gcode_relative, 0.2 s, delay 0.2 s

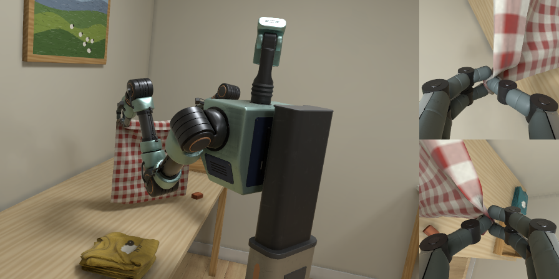R 585 -199 388, 79 1 -61, 58 -32 75, 0, tips 0 -6 142, 12 6 145, -12 6 144. L 602 153 389, 78 -19 -59, -58 9 -81, 0, tips 0 6 143, 12 -6 144, -12 -7 144. Base. Camera -729 905 646, 72 -66 -19, -65 -75 12

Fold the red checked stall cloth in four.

T1 G91 G1 X0.1 Y0.8 Z-7.3 A0.4 B0.4 C0.3 S0.0
T2 G91 G1 X0.1 Y-0.1 Z-6.7 A0.0 B1.4 C-0.5 S0.2
